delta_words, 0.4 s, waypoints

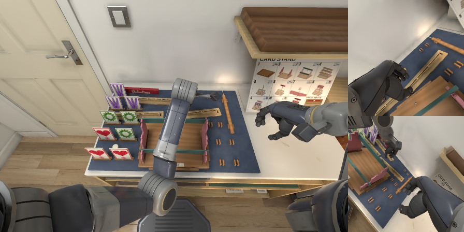R 289 402 234, 0 100 -1, -29 1 96, 36, tips 15 22 124, 24 72 125, 6 72 125, -10 40 66, -21 39 60. L 60 526 429, -1 100 0, -14 0 -99, 24, tips 15 -27 124, 21 -67 125, 4 -66 125, -13 -67 122, -28 -70 109. Base. Head 0 54. Camera 682, 0 81 58, 100 0 0

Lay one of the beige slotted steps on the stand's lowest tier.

R near 1 open 1t500500500i500500500m500500500r500500501l500500501 L right 48 down 76 away 56 ccw 3 close 1t500500500i500500500r500500500l500500500 B500500500
